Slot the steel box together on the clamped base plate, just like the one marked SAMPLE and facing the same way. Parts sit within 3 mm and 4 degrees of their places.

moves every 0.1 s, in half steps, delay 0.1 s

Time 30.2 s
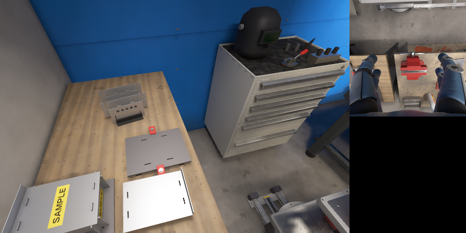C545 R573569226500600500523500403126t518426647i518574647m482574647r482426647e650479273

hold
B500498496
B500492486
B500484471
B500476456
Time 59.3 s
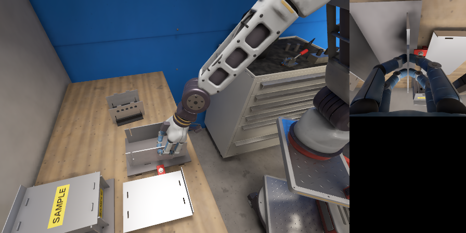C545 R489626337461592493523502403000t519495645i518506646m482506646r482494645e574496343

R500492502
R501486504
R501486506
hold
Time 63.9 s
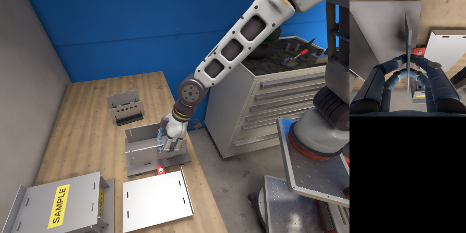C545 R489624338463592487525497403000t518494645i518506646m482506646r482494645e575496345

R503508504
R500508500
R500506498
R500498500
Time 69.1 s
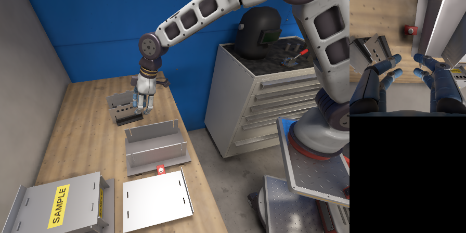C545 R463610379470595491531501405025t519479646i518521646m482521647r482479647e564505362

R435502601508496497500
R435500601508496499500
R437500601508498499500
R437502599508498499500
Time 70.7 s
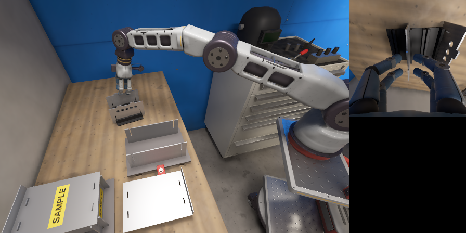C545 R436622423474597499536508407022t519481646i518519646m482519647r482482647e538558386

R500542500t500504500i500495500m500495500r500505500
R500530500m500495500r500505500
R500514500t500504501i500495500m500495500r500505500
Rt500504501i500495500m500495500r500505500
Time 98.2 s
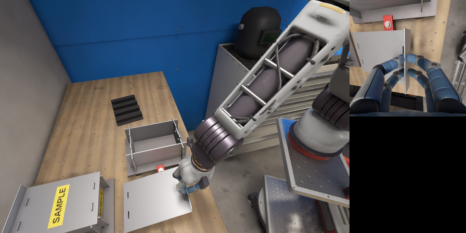C545 R506626306479598503595520522000t518492647i518505646m482505645r482492647e578496325

R496376499499500504500t500531479i500461470m500465474r500543466
R501384496498512509500
R505402493498526513500
R503430485500546510500
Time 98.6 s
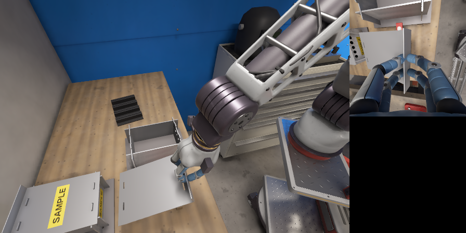C545 R506603305479598504596520518000t518491647i518505646m482505645r482491648e590489329

R498456480501562506500i500462471m500465475r500544466
R488478478501572504500
R482488481501574506500
R472494483501572506500
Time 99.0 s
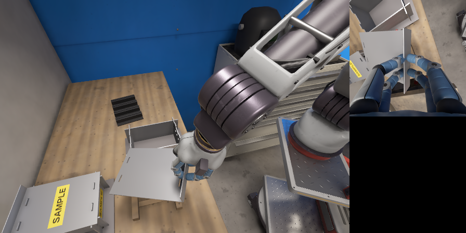C545 R505596302481597513595522476000t518491647i518505646m482505645r482492648e593488327

R467496486503572504500
R459496489503572504500
R456496492503572504500
R449496499503572506500
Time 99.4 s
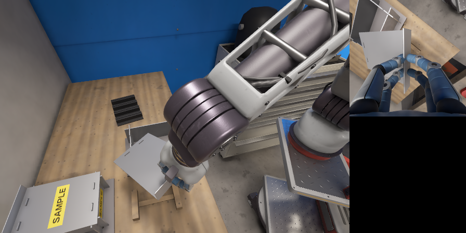C545 R498596299491597521571521433000t518491647i518505646m482505645r482491648e583494322

R444496504503572506500
R441496513505572503500
R440496517505572503500
R438496526504572501500
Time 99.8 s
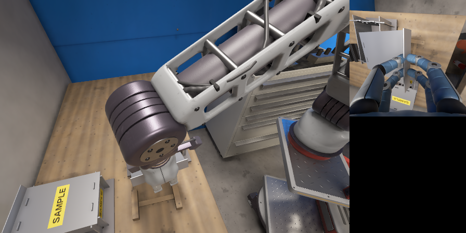C545 R487596301502597523529522407000t518491647i518505646m482505645r482491648e570503319

R437494534504572501500t500532478i500462472m500466476r500544465
R435496545506572501500
R437496552506572501500
R440498560506572501500
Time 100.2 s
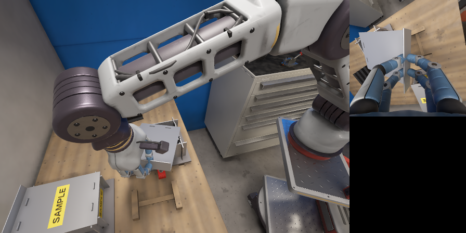C545 R475595308514597519480522405000t518491647i518505646m482505645r482492648e556516321

R444498569506572499500
R449496577506572499500
R453496584504572499500
R460496591504572499500
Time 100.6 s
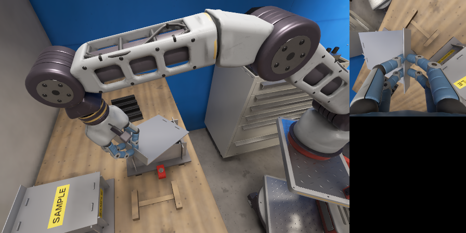C545 R463595322521597510436522427000t518491647i518505646m482505645r482492648e544530329

R465498596504570497500
R476502592504562497500
R486506580504552497500
R493518550504532497500
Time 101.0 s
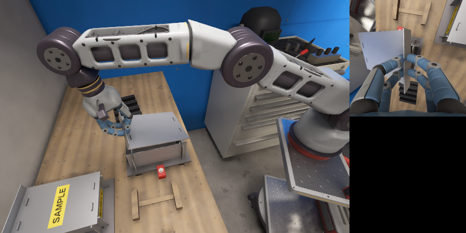C545 R456596340523597499409521464000t518491647i518505646m482505645r482492648e536542341

R497526525503514495500i500462473m500466477r500544463
R501522506
R505506503503500493500
hold
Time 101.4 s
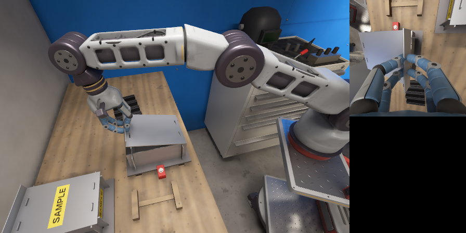C545 R455601345523597498406522473000t518491647i518505646m482505645r482492648e535545345

hold
R506496499501500494500
hold
hold
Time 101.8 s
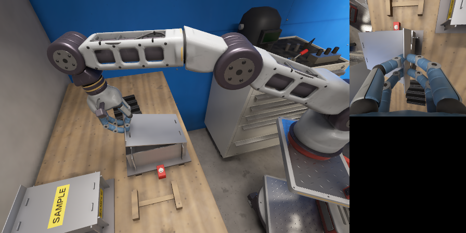C545 R455600345524597498406523473000t518491647i518505646m482505645r482492648e534547345

R506496501503500493500t500532477i500463474m500467478
hold
hold
hold
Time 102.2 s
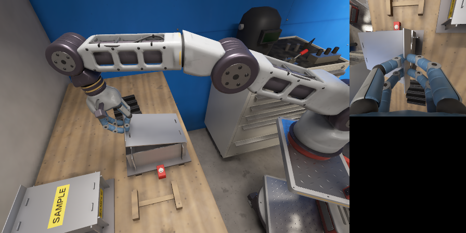C545 R455601345525597499407524474000t518491647i518505646m482505645r482492648e533549345

hold
R504512499
R502530498501502496500
R499542496
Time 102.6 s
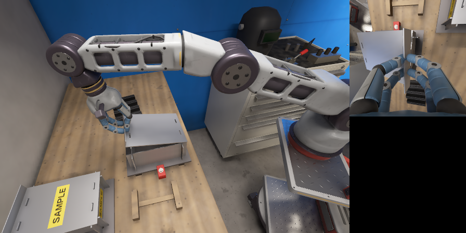C545 R455602345525597499407524474000t518491647i518505646m482505645r482492648e533550345

R497542496
R498538498
R498534500
R500528500
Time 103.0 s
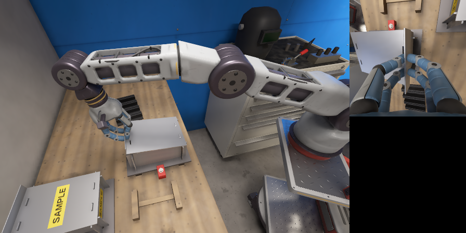C545 R453611344526597499406525475000t518492646i518506646m482505645r482493647e532553345

R502524500
R504510499
hold
hold
R500502502
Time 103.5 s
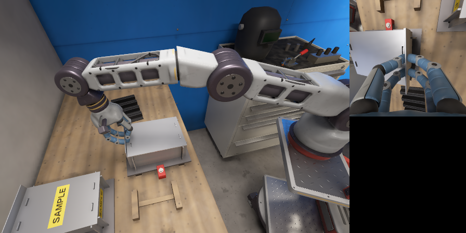C545 R453615344526597499406525475000t518493646i518506646m482506645r482493647e531556345

R498504502
R498504500500500498500
R498504500
R496504501
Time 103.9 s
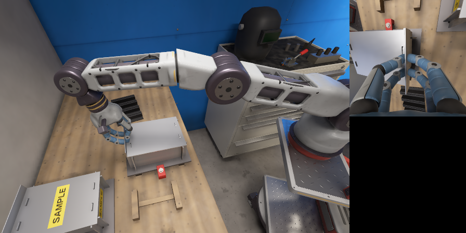C545 R453615344527596498407525475000t518493646i518506646m482505645r482493647e530559345

R498498500
R500500500
R504502499
R506504501
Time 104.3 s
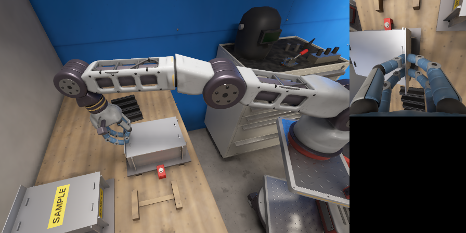C545 R452616345527596498407526475000t518493646i518506646m482505645r482493647e530562345

R506504501
hold
hold
R502506502499500504500t500524485i500470482m500474486r500535476
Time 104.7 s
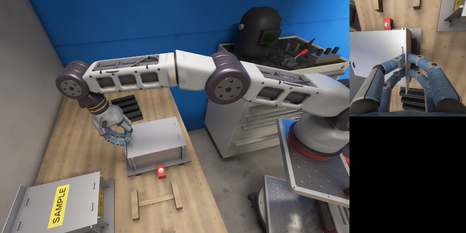C545 R453617344527596499407525475000t518493645i518506646m482506645r482493646e530558345

Rt500509496i500489495m500491496r500513494
R504504501t500499500i500500501m500500501r500501500
R502504500i500499500m500500499r500499500
R502504500i500500499m500501500
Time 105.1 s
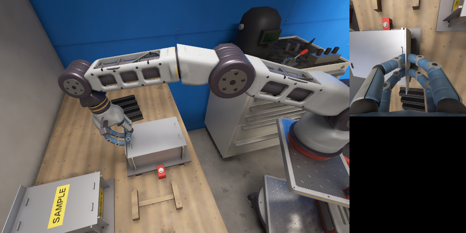C545 R453617345524597498406523475000t518492646i518507646m482507646r482492647e532553345

R502500500t500500499i500500499r500500499
R502480500t500498499i500502499m500502499r500498499
R502458500500500502500t500492500i500508500m500507500r500492499
R508434501501500508500t500489501i500512499m500512500r500489500
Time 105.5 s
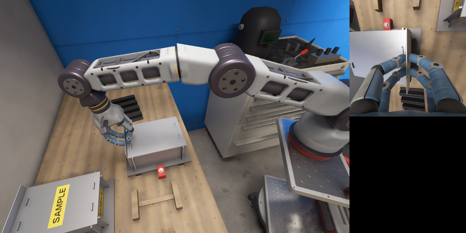C545 R453616345525597498406523475003t518491645i518510647m482509646r482491647e532553345

R518422501502500510500t500487501i500514500m500514501r500487500
R535428500502500512500t500490501m500511501r500489501
R549448501501502514500t500495500r500493500
R567460500501502516500t500498500
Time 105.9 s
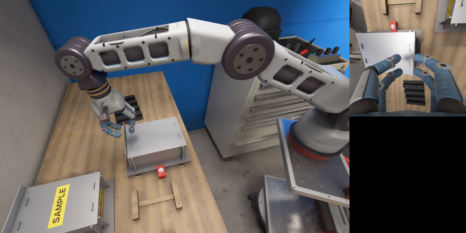C545 R458601345518598499405517475031t518476647i518523646m482523646r482477647e543529345

R576466502501500516500
R584468501501500516500
R586466500501500516500
R577472500500500512500
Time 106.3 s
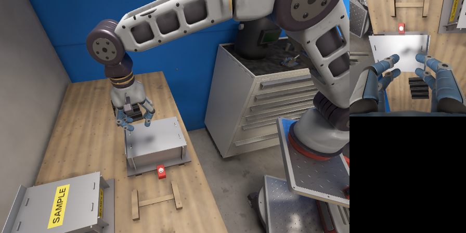C545 R473594345506600500403505476033t518475646i518525646m482525646r482475646e563505345

R559480499501500508500
R533490500501500504500
R512494500
hold
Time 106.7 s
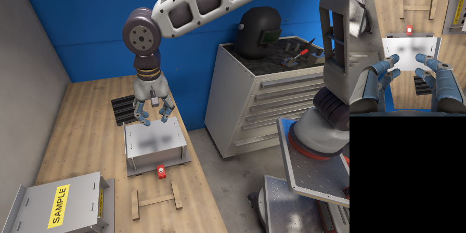C545 R483591345500600500403500476034t518475646i518525646m482525646r482475646e572498345

R500500500
hold
hold
hold
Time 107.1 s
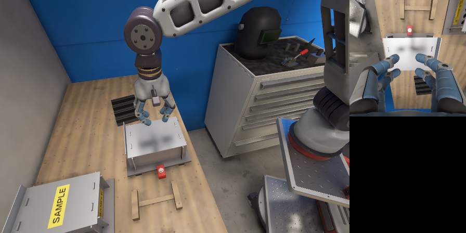C545 R483591345500600500403500476034t518475646i518525646m482525646r482475646e572498345

hold
hold
hold
hold
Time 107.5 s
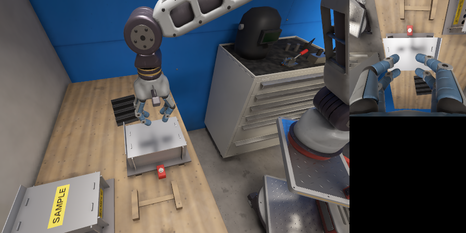C545 R483591345500600500403500476034t518475646i518525646m482525646r482475646e572498345

done
